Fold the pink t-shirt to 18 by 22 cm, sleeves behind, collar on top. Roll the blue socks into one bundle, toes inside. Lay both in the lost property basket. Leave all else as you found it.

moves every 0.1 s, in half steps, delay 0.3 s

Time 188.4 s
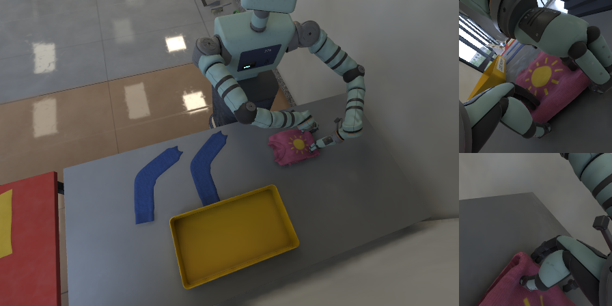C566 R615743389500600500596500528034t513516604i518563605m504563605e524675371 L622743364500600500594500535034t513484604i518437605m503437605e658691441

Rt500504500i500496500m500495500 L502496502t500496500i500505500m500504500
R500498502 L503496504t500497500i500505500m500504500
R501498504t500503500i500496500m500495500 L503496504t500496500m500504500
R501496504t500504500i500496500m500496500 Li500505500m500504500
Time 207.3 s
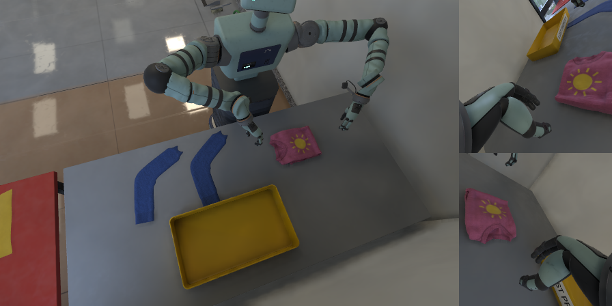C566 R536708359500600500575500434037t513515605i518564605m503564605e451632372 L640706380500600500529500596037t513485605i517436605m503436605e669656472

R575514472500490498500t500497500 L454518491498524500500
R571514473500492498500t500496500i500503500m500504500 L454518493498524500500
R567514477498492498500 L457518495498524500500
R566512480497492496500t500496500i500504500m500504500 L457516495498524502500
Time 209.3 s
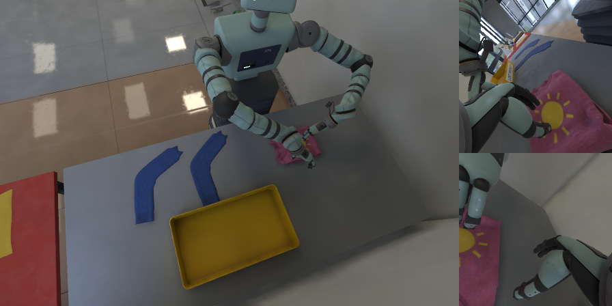C566 R595725338505600498590494458072t512497605i518581605m504581605e506653362 L607729373497600499592503540037t513485605i517436605m503436605e663684445

R518514497498492498500 L494530499
R514514498497492496500t500497499i500503499m500503500 L492530499
R510514498499492496500 L492528501
R506514499500492498500t500496499i500503499m500503500 L494522501
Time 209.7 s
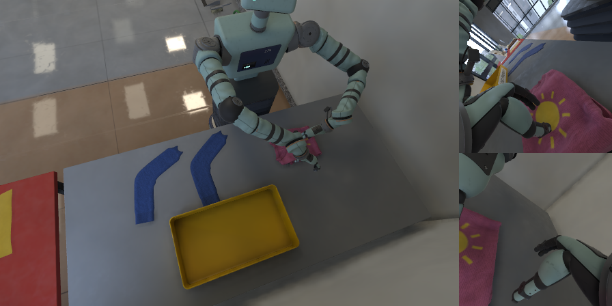C566 R601729336506600498593494464079t512494605i518586605m503585605e510660363 L606735373497600499594503534037t513485605i517436605m503436605e661688444

R502514502498492498500 L496514501
R501514504m500502500 L498508500
R499514504500498498500
R497514507
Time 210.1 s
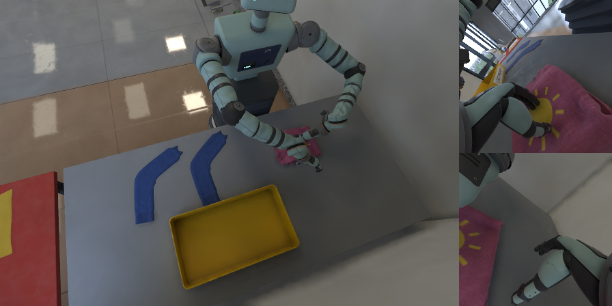C566 R603733336508600498595492470081t512491604i518586605m503588605e511666363 L605742372497600499594503535037t513485605i517436605m503436605e660692444

R495514509
R494516511
R494516513e506506501
R494514513
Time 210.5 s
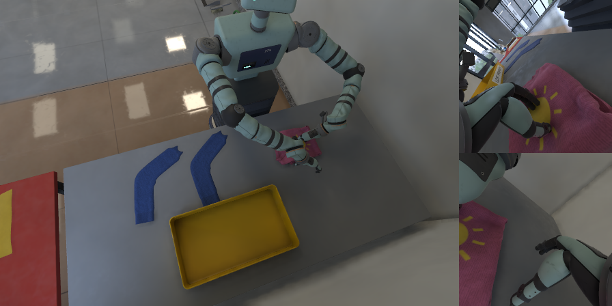C566 R604737336509600498595491471081t512489603i518589604m503589605e512669364 L605743372497600499594503535037t513485605i517436605m503436605e660692444

R496512513
R494510511
R494508511
R494506513
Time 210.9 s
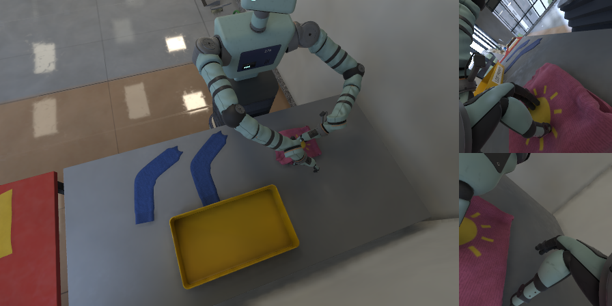C566 R603741338509600498595491471081t512489603i518589604m503589605e512669364 L605743372497600499594503535037t513485605i517436605m503436605e660692444

R494508513
R494506511
R495502509
R495500507
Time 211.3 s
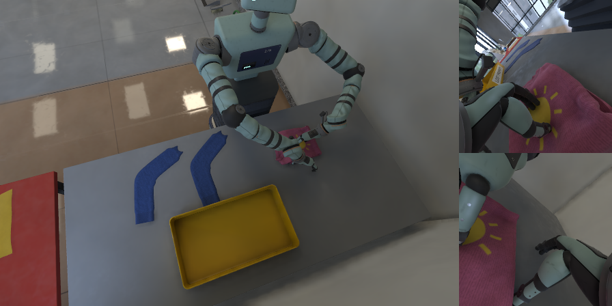C566 R603743340509600498595491471081t512489603i518589604m503589605e512670364 L605743372497600499594503535037t513485605i517436605m503436605e660692444

hold
hold
Rt501500500
hold
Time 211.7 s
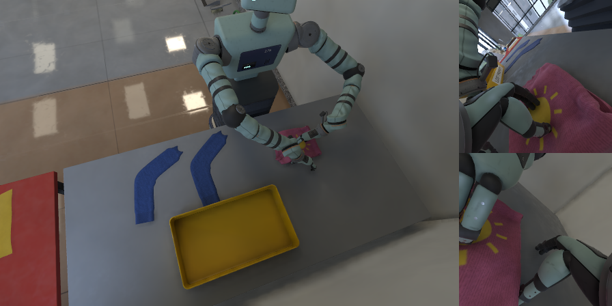C566 R602745342509600498595491471081t512489603i518589604m503589605e512669364 L605743372497600499594503535037t513485605i517436605m503436605e660692444

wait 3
R498500502 L496498503
R498502502
L498498500
hold
hold
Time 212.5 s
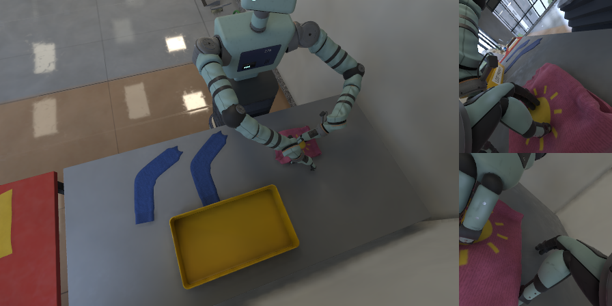C566 R602745341508600498595491472081t512489603i518589604m503589605e512670364 L605743372497600499594503535037t513485605i517436605m503436605e660692444

Rt502502501 L500498502
hold
L503496504
L505496503
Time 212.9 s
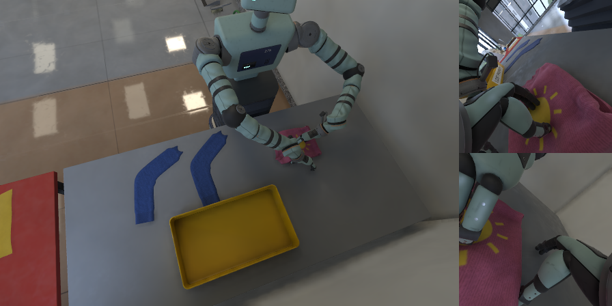C566 R602745342508600498595492471081t512489603i518589604m503589605e512670364 L605743372497600499594503535037t513485605i517436605m503436605e660692444

L505498503
L505498503
L505496503
L507496503
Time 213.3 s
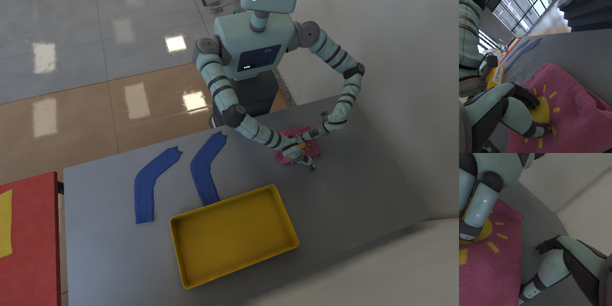C566 R602745342508600498595492472081t513489603i518589604m503589605e512670364 L606743373497600499594503535037t513485605i517436605m503436605e660692444

L507498505
L507498505
L509496505
L511496504
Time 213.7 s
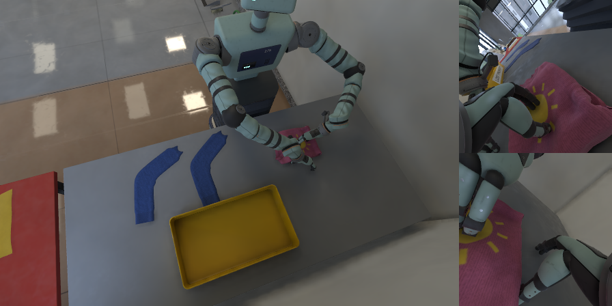C566 R602745342508600498595492472081t513489603i518589604m503589605e512670364 L608743373497600499594503535037t513485605i517436605m503436605e661692446

Rt502502501 L511498504
L511498506
L513496506
L513496506
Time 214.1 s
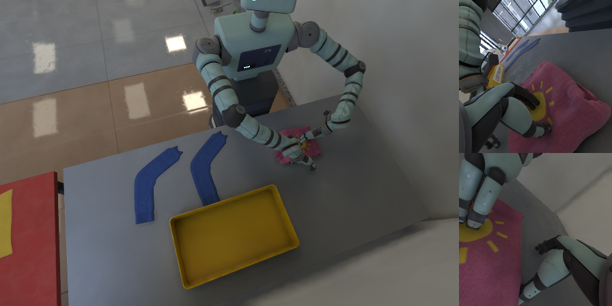C566 R602745342508600498595492472081t513489603i518589604m503589605e512670364 L610743374497600499594503535037t513485605i517436605m503436605e661691447

L513498506
L513498506
L509498505
hold
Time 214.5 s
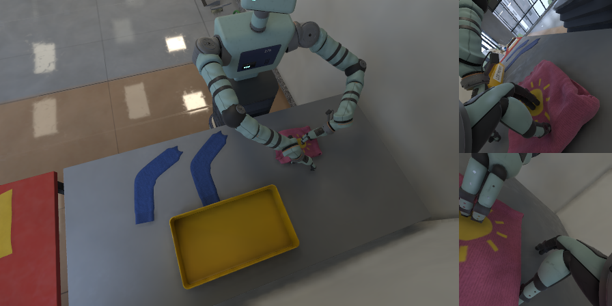C566 R602745342508600498595492472081t513489603i518589604m503589605e512670364 L614743375497600499594503535037t513485605i517436605m503436605e662691449

hold
hold
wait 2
L498498500
hold
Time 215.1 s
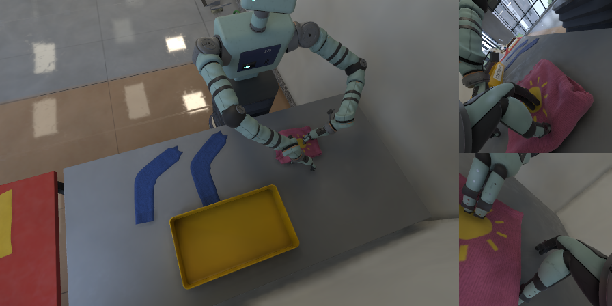C566 R602745342508600498595492472081t513489603i518589604m503589605e512670364 L615743376497600499594503535037t513485605i517436605m503436605e663690450

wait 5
Rt502503501
hold
hold
hold
L494494501502500490500
L490492502507500479500
L490492500508500472500
L490492500508500472500
L490494502508500474500
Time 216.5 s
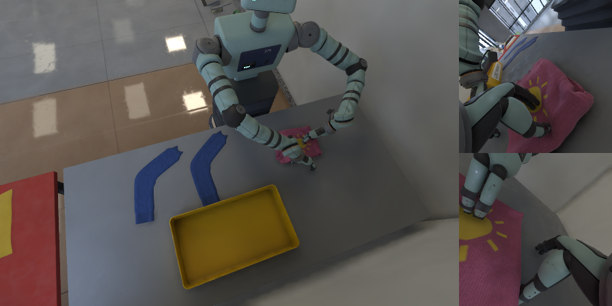C566 R602745342508600498595492472081t513490603i518589604m503589605e512670364 L615743376502600501594498535037t513485605i517436605m503436605e662690449

L492496501509500476500
L496500501506500485500
Rt501502500 L496502501
L498504500i501500500
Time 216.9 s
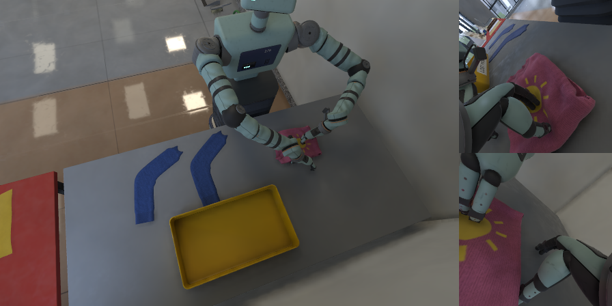C566 R602745342508600498595492471081t513490603i518589604m503589605e512670364 L614742376522597507591477534037t513485605i517436605m503436605e661685442

L498504502
hold
L500502502m500500501
Rt501502500
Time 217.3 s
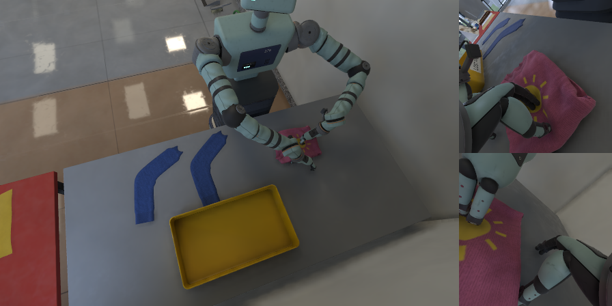C566 R602745342508600498595492472081t513490603i518589604m503589605e512670364 L613743376526596508590473534036t513485605i518436605m503436605e660684440

Rt501503500
L503502504
Rt500503501 L505502503m500499500
Rt500504501 L507502503
L509502505i500499500m500498500
Rt500503501 L511502504i500499500
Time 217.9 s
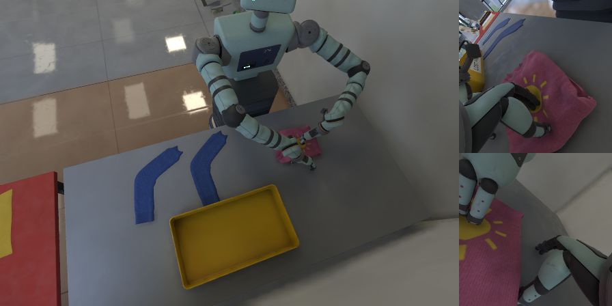C566 R602745342508600498595492471081t514492603i518589604m503589605e512670364 L614743376526596508590473534036t513485605i518437605m503437605e660684440

Rt500503500 L511502504
L511502506
L513502506
Rt499502501 L515502506
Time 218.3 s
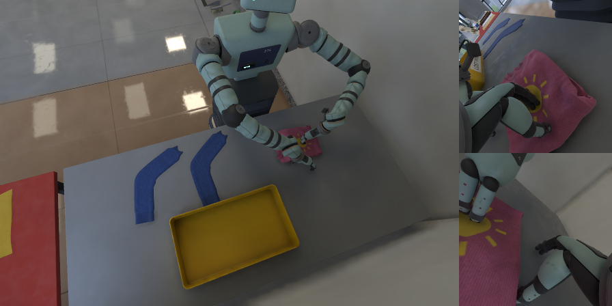C566 R602745342508600498595492471081t514492603i518589604m503589605e512670364 L615743376526596508590473534037t513485605i518436605m504436605e661684441

L515502506m500500501
L509502505
Lm500501501
R496502501t499501500 Lm500501500
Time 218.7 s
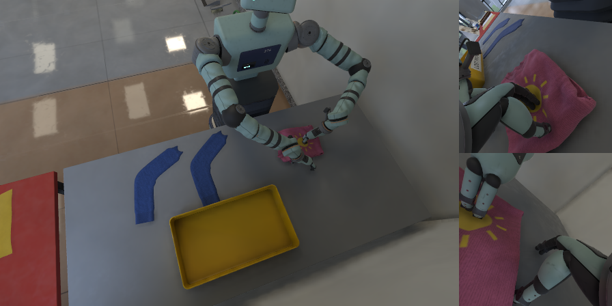C566 R602745342508600498595492471081t514493603i518589604m503589605e512670364 L618743377526596508590473534037t513485605i518435605m504435605e662684443

hold
hold
Li500501501
hold
hold
Lm500501500
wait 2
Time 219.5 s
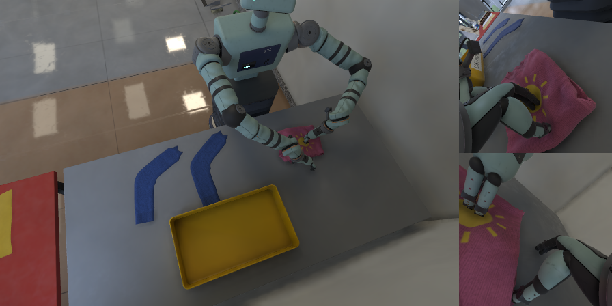C566 R602745342508600498595492471081t514493603i518589604m503589605e512670364 L618743377526596508590473534036t513485605i518436605m504436605e662684443

hold
Li500500499
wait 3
Lm500499500
hold
Rt498501500 Lt500502500i500498501m500497500
R498496498 L505500503t500503500i500496501m499496500
R499490494 L509498505
R501486492t499501500 L509498507500500500500t500505500i500493500m500493500
R501480494t500497500 L509500507t500502500i500496500m500496500
R499474494t501496500 L509500505500500500500t500506500i500492499m500492500
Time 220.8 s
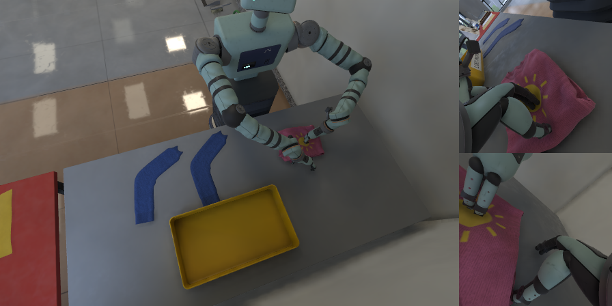C566 R602744341508600498595491471081t512494603i518589604m503589605e512670364 L619742378526596508590473534041t513487605i518433606m503433605e663683444

R499472494t501496500 L507498505t500503500i500496500m500495500
R499468492 L507498505500500500500t500507500i500491499m500491500
R496464490 L505500505500500502500t500503500i500495500m500495500
R495464491 L505500503t500508500i500491499m500491499
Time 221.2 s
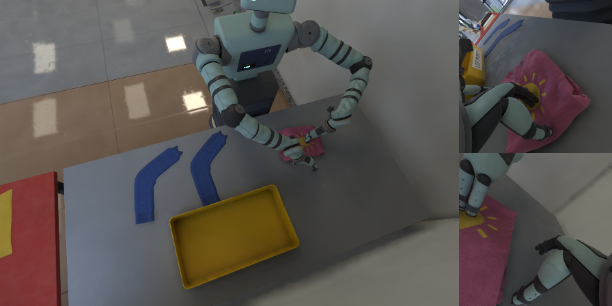C566 R603740339509600498595491471081t512490603i518589604m503589605e512668363 L621742378525597508590474534053t512492605i518426605m503426605e663683445

R493464493 L505500503500500500500t500504500i500495500m501494500
R493468495e496482499 Lt500508500i500490499m501490500
R491472495t500501501i499499501m500499500 L501500504498500502500
R490476498500502502500 L503502504496500511500m500493500
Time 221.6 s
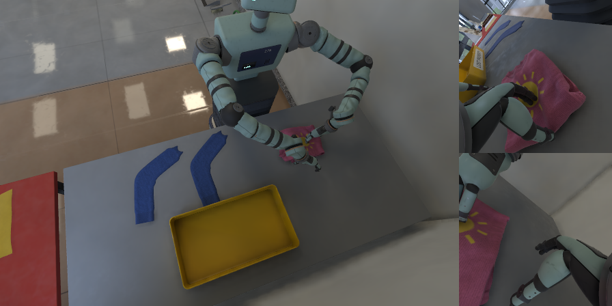C566 R602734337509600497595491471081t513490603i518589604m503589605e510666363 L623742379524597508591475534064t512497605i517420605m503420604e664682446

R490478500500506502500t500502501i500498501m500498500 L505506503495500519500
R488480500500508500500m500498500 L505510503493500521500i500499500m500498500
R484482500500508500500t500503501i500497501 L503512504491500524500i500501500m500500501
R482482503500508502500i500497501 L502510502491500524500i501502501m500501501
